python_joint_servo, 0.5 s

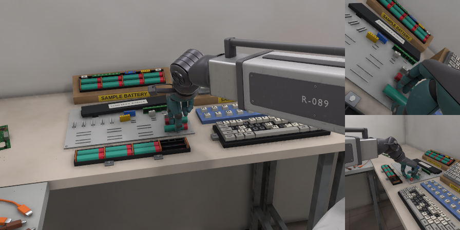R joints -12 83 63 -22 -52 38, 689 90 14, 0 0 -100, 95 -31 0, 27, tips 14 27 122, 24 68 123, 6 68 122, -9 31 79, -18 32 70. Torso joints 592. Base. Camera -117 513 494, 80 -41 -44, -47 -88 -4
arm.servo_j([-0.202, 1.448, 0.063, -0.386, -0.902, 0.671])
arm.gripper.move(0.027)
arm.move_thumb(0.014, 0.027, 0.122)
arm.move_index(0.024, 0.068, 0.123)
arm.move_middle(0.006, 0.068, 0.122)
arm.move_ring(-0.009, 0.031, 0.079)
arm.move_little(-0.018, 0.032, 0.070)
torso.move(0.592)
base.move(0.000, 0.000, 0.000)

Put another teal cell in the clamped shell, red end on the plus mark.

arm.servo_j([-0.203, 1.442, 0.063, -0.388, -0.897, 0.674])
arm.gripper.move(0.020)
arm.move_thumb(0.015, 0.032, 0.122)
arm.move_index(0.024, 0.064, 0.123)
arm.move_middle(0.006, 0.064, 0.122)
arm.move_ring(-0.009, 0.030, 0.077)
